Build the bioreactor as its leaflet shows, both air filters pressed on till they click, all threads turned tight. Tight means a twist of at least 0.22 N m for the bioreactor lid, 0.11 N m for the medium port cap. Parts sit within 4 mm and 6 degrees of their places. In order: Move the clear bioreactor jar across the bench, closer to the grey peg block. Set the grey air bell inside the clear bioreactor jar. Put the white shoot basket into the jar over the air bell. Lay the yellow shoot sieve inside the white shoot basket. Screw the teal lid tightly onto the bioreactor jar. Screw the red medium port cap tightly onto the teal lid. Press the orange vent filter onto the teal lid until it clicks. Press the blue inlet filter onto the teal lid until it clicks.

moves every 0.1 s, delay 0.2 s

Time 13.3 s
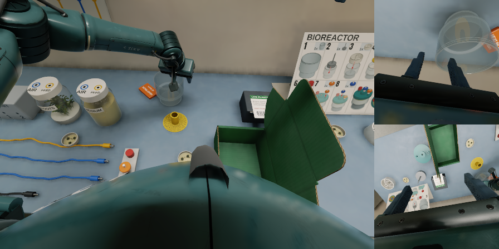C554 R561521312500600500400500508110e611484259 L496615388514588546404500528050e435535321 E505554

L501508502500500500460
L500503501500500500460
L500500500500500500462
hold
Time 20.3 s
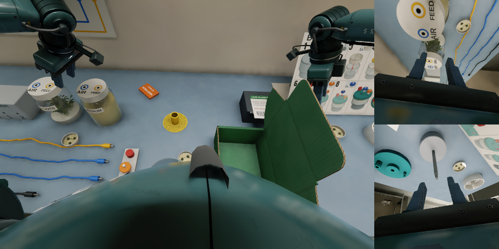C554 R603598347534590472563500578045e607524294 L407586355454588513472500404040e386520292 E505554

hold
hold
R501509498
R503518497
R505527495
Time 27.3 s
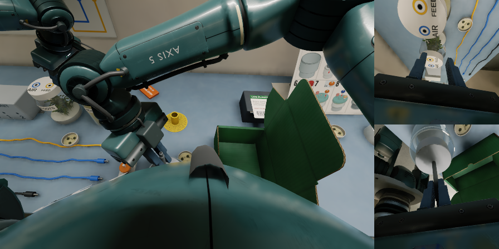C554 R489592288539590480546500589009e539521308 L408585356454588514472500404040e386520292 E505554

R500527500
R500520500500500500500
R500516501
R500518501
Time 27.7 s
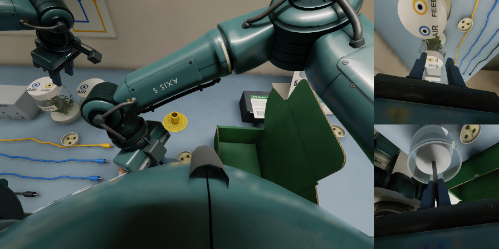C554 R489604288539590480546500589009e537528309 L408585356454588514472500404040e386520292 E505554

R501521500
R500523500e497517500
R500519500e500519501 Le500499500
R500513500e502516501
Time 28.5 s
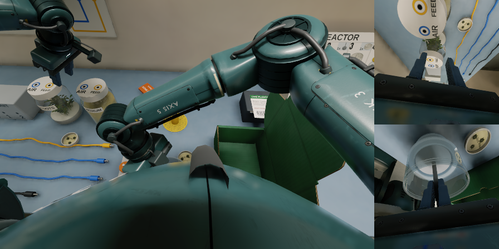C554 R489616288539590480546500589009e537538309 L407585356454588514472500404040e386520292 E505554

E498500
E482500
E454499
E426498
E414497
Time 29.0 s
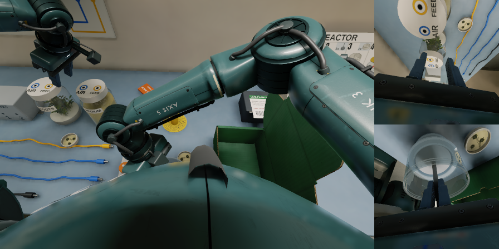C554 R487616288539590481543500590009e534538310 L404586352454588512475500403040e385520288 E503554

E425497
hold
hold
hold
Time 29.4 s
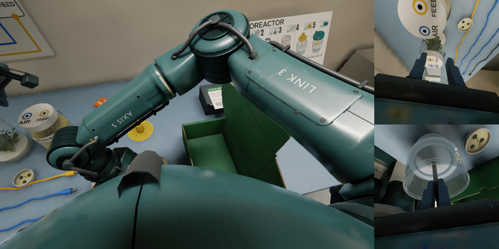C553 R471616280543590494513500599009e508538316 L371586315452588497507500400040e373520248 E485554

hold
hold
hold
hold
R501502499500500500521
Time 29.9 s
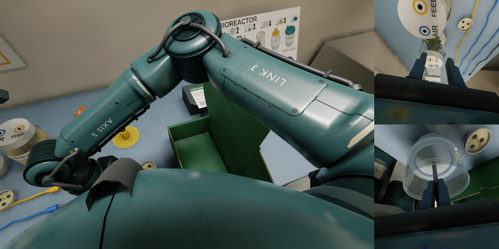C553 R469616279544590496508500600009e504538317 L367586309452588495512500401040e373520242 E482554

hold
hold
R500500500
hold
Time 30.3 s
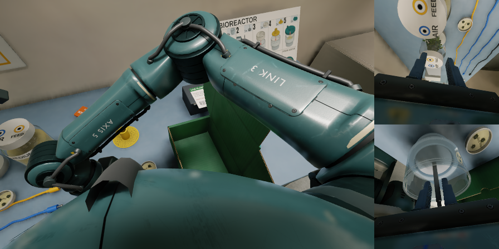C553 R469617278544590496508500600030e505538317 L367586309452588494512500401040e373520242 E482554

hold
R500495500
R499481500
R499468500
R500459500
R503457504500499500518
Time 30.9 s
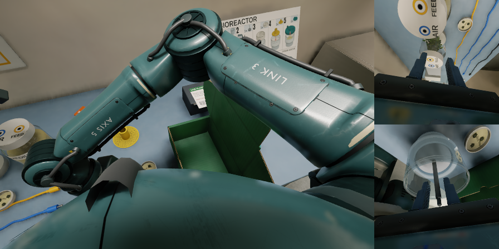C553 R469612278543590497508500600030e505534317 L367586309452588495512500401040e373520242 E482554

R507462514501498500500
R513468525501496501500
R519470536502494501500
R523471542502493501500
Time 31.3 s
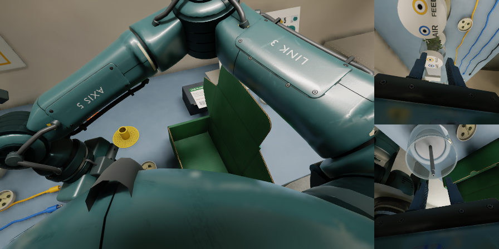C553 R471596282543590499506499600047e512524321 L367586309452588495512500401040e373520242 E482554

R524471545503493501500
R524472545503493501500
R524471546503493500500e537472505
R524471546502492500500e536469500
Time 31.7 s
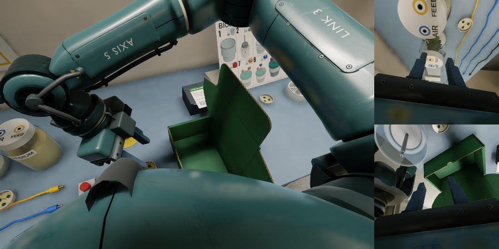C553 R480584300540591506496496600048e527516327 L367586309452588495512500401040e373520242 E482554

R523471545503492500500e535470497
R523472544503493500500e534474495
R524470546503493500500e534479496 L500500500
R524471545503493500500e532483495
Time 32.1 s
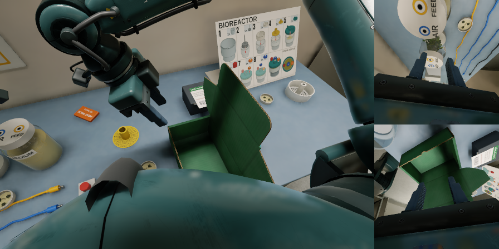C553 R490571319539591514485492599048e542503326 L367586309452588495512500401040e373520242 E482554

R524471546503492500500e530481491
R524473545503492500500e528485491
R526474545504492500500
R530478544503492499500
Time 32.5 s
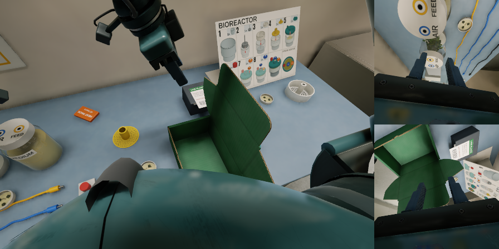C553 R499559338537591521475488596048e555496323 L367586309452588494512500401040e373520242 E482554

R534483544503492499500
R538489542502492499500
R542497538502492499500
R545504534501492498500e535509495
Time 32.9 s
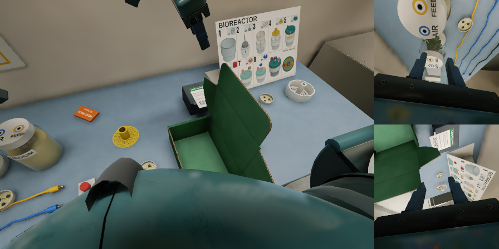C553 R512551357534589529464484592048e568497322 L367585309452588495512500401040e373520242 E482554

R547512531500492498500e536512494
R548519526500492498500
R547525520500493499500
R546528516499493499500
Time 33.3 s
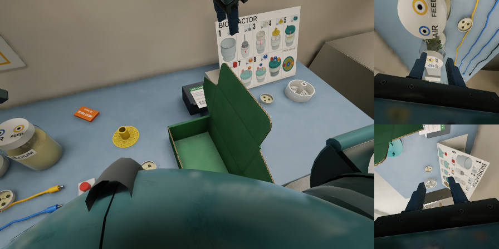C553 R531553371532589533454485587048e584502320 L367585309452588495512500401040e373520242 E482554

R546531513499494498500
R545532512499494498500
R545533511499494499500
R546533511498494499500
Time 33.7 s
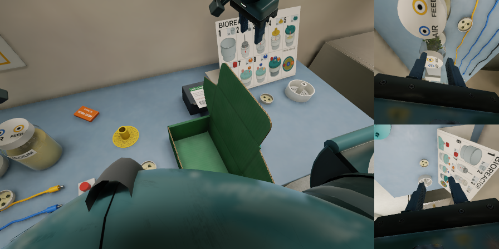C553 R550565378531588535445486583048e598512316 L367585309452588495512500401040e373520242 E482554

R547533511498494498500
R546533512499495498500e522525487
R545533512499495499500
R546532511499494499500
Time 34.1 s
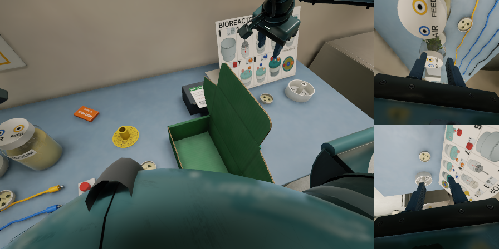C553 R570579383530589535438490578048e608521311 L367585309452588495512500401040e373520242 E482554

R546532511499494498500
R545532511499494498500
R546533512499494498500
R546533512499495499500
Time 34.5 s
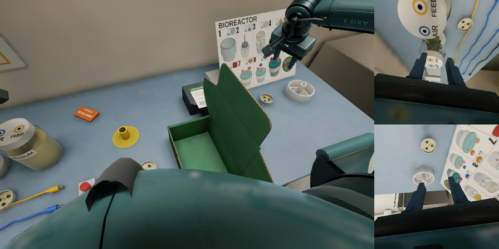C553 R589593388529589536432493573048e614529306 L367586309452588495512500401040e373520242 E482554

R545533511498495499500
R545533511498495498500
R545533512498495498500
R542531512498495499500
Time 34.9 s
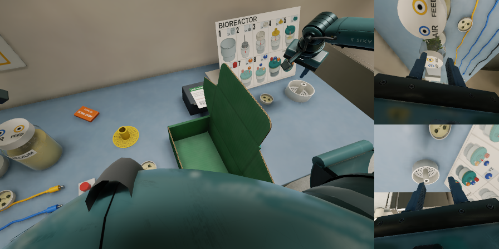C553 R608607393527589536426496567048e614534306 L367586309452588495512500401040e373520242 E482554

R536527510498496499500
R526519507498497499500
R513510504
hold
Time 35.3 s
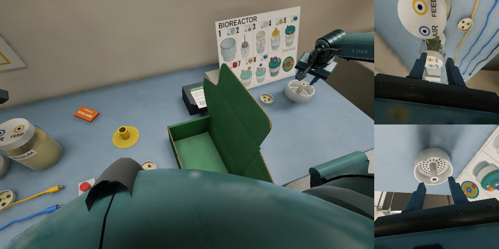C553 R624619397527590534422499563048e610539311 L367586309452588495512500401040e373520242 E482554

hold
hold
R502509504
R503518507
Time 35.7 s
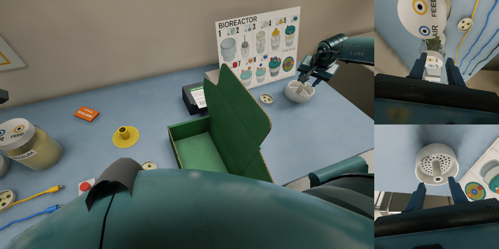C553 R626621398527590534421500562048e610539311 L367586309452588495512500401040e373520242 E482554

R503525508
R504526507
R503522505
R503516503501500499460
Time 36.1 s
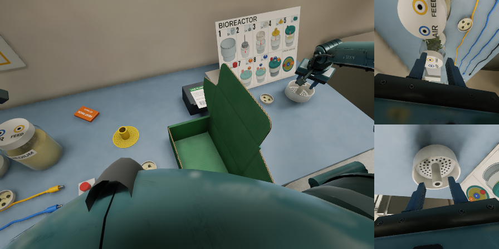C553 R627629401526590534422500562048e604546316 L368586309452588494512500401040e373520242 E482554

R501507502501500499460
R500503500500500500460
R500500500500500500462
hold
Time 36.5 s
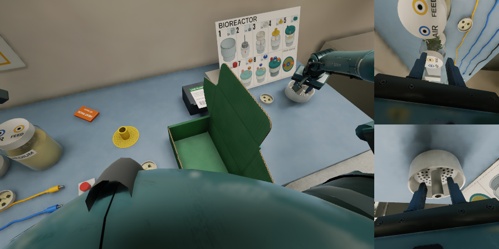C553 R628635402527590534422500562034e601549318 L367586309452588495512500401040e373520242 E482554

hold
R500498500
R499487500
R496475498500501500500
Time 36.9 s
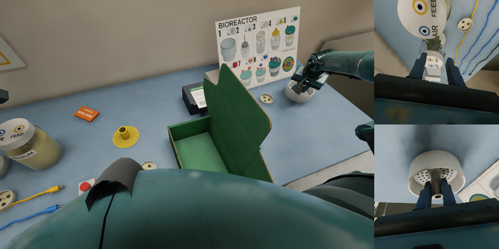C553 R628635402527590534421500562020e601549317 L367586309452588495512500401040e373520242 E482554

R484467494501503501500
R472465490501506502500
R463462489502508503500e518480483
R460462488503509503500
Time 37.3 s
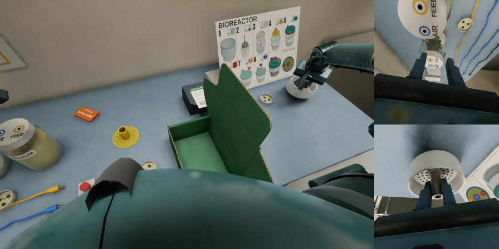C553 R623624400527590535423499564020e608540313 L367586309452588494512500401040e373520242 E482554

R457462488503509502500
R456462488503508502500
R454463489503508503500
R454466490503508503500
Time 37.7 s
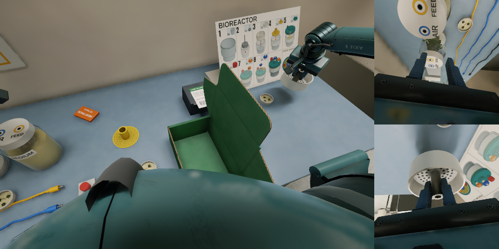C553 R607608395529589535432494573020e613534308 L367586309452588494512500401040e373520242 E482554

R451467492504507502500
R450469493504507502500
R449470494504506502500e486485513
R448472494504506502500
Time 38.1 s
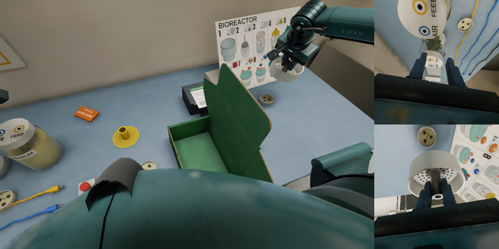C553 R588593391530588537440487579020e611530309 L367586309452588494512500401040e373520242 E482554

R448472495505505502500
R447474496505505502500
R447473496505505503500
R447474496505505503500
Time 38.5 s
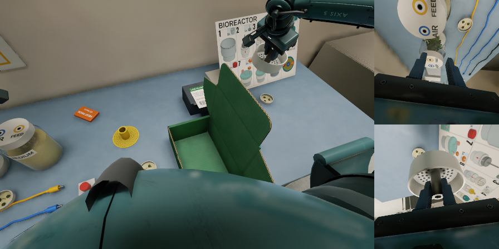C553 R567581388531586540447480583020e603524316 L368586309452588494512500401040e373520242 E482554

R448474496505505502500
R448474495505505502500e464482517
R447475495505505503500e461477514
R447477494505504503500
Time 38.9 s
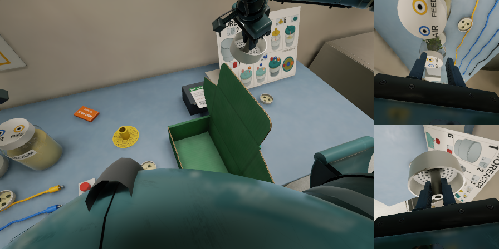C553 R544571386531584544454472585020e590518324 L367586309452588494512500401040e373520242 E482554

R446484491505503502500
R444490487506502501500
R444500484506501501500
R446506481506500501500
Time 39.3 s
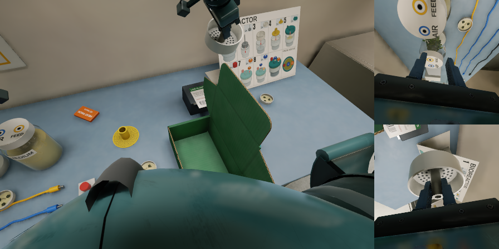C553 R522562383530582548460465585020e573512328 L367586309452588494512500401040e373520242 E482554

R449512478505499501500
R450516475
R454520471499503501500
R457524466494506502500
